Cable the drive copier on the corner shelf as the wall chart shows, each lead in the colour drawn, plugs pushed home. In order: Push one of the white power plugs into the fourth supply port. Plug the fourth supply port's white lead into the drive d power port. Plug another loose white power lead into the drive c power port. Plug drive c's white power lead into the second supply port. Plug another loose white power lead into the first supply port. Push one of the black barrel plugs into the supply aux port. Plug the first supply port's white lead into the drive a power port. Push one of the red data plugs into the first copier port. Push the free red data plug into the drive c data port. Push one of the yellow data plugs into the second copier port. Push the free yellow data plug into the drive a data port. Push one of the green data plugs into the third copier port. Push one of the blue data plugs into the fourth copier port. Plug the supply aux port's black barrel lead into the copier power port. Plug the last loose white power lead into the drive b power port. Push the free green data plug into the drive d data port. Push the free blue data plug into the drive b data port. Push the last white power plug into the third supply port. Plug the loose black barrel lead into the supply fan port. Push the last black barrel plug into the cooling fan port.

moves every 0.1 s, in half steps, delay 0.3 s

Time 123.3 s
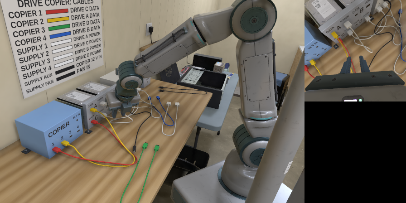C528 R476613429480588543591501541026e560513389

R551516473499538499500
R543514476499538499500
R537514481500536500500
R534514484500534500500
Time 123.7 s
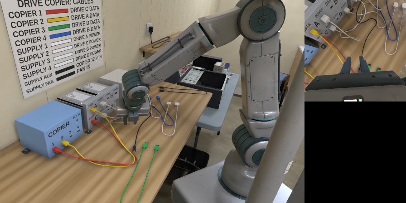C528 R487616423491588547599501517026e562512387

R535522482499532499500
R535534479499528499500
R528532483500518500500
R515516492500508500500
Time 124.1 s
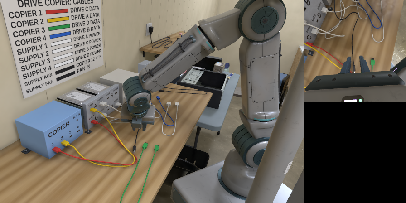C528 R496619419506588547599501486026e560513385

hold
hold
hold
R499518499
